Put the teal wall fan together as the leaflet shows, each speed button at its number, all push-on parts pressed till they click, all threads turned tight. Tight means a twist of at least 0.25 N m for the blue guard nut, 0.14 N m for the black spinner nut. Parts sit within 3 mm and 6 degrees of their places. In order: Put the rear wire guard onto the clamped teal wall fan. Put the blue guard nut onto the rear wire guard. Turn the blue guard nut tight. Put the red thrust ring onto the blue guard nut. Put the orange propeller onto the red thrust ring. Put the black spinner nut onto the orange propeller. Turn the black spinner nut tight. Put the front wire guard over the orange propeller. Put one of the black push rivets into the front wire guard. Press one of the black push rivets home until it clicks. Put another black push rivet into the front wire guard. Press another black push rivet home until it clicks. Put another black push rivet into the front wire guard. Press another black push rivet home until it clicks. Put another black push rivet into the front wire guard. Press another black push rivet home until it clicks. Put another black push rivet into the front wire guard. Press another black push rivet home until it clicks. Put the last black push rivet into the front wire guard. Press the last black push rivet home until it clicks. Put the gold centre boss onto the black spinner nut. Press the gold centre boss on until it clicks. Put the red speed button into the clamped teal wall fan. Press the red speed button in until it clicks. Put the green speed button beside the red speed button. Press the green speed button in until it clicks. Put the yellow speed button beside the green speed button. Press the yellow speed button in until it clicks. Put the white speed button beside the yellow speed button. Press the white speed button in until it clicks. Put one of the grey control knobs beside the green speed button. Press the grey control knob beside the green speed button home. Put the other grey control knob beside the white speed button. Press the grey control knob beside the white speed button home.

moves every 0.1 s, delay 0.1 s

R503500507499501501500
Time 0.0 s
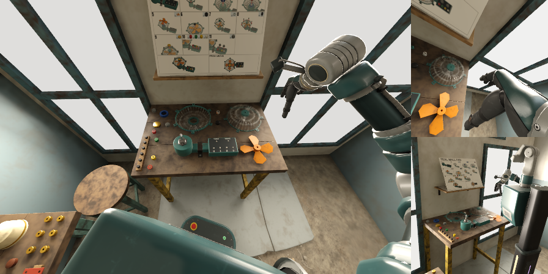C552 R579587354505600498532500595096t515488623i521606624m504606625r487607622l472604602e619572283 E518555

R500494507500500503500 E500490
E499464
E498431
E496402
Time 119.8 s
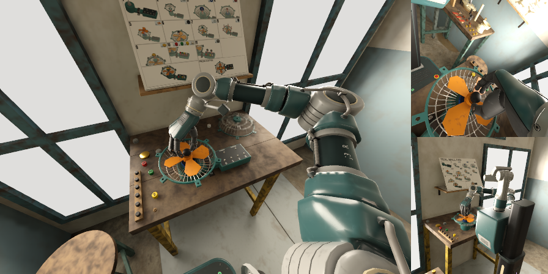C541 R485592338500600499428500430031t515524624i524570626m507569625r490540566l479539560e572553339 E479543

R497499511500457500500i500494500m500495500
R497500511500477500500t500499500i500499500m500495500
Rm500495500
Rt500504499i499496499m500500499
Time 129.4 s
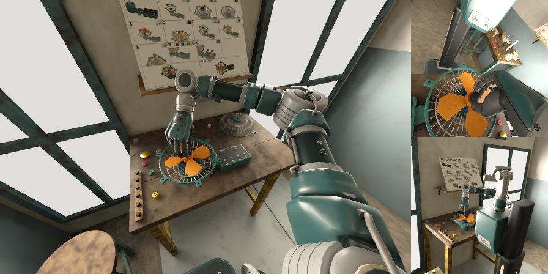C541 R485593337500600499472499404023t516527625i524566626m506564626r490541566l479539560e559555345 E479543

Rt500513497i499493498m500496498r500500497l500500497
Rt500511498
Rr500500497l501500497
Rr500500497
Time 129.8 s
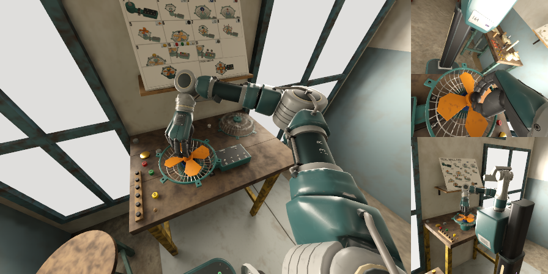C541 R485593337501600499472500404021t515528625i524564625m506564625r490540563l479539557e558555345 E479543

R497499511500508500500t501513496i499493498m500495498r500500497l501501498
R497499511500527500500t502515496i499492498m500494498r500500497l500500498
R497499509500546500500t502516496r500500497l500500498e564486473
R498499508500557501500t503517495i498491498m500492497l500500498e570483466
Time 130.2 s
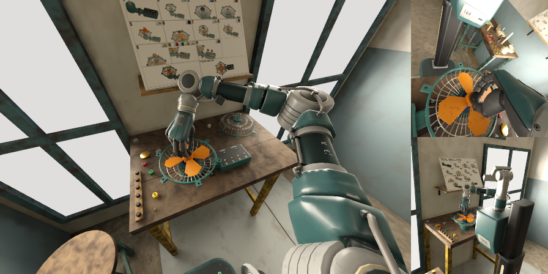C541 R485593337502600500444501417020t514529624i525564626m506564625r490540559l479540554e566554343 E479543

R498500506499558501500t503519494i498490497m499491496r500501498l500501498
R497500503499557501500t504520494i498489497m499490496
R497501502499555501500r499501498l500501499e555479460
R497501502500551501500t505521493r499501499l500501499
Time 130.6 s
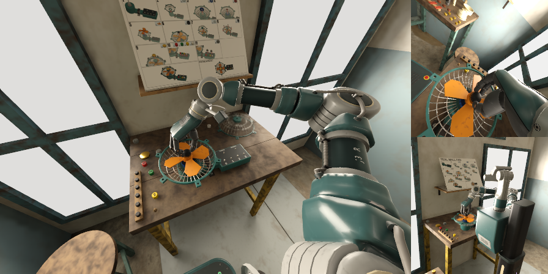C541 R485593337502600500404502471020t513529624i524563626m506564625r490541557l479541552e578552337 E479543

R497501502500547501500
R497501502499546501500
R497501502499546501500t506521493r500502499e519479479
R497501502499546500500
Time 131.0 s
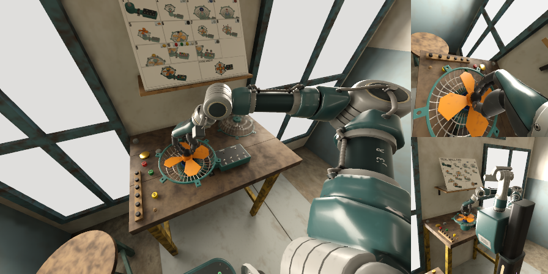C541 R485593338501600499407501537020t514529624i525564626m506564625r490542556l478542551e584546331 E479543

R497501502500548500500e498470492
R496501502500550500500
R496501502500553500500e472461502
R496501502499555500500e459458503
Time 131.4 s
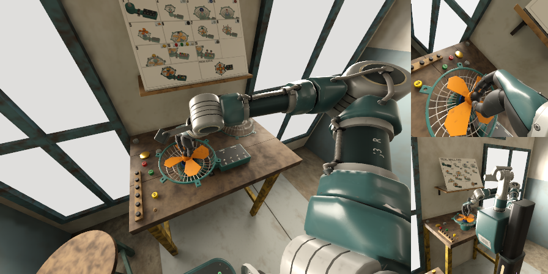C541 R485593338500600499450501586020t515529624i525564626m506563625r490543556l478542551e577538334 E479543

R496501502500557500500e451457503
R496501502500558499500e447461501
R496501502500559499500e448459494
R496501502499559499500t504520494m500493497e452452483
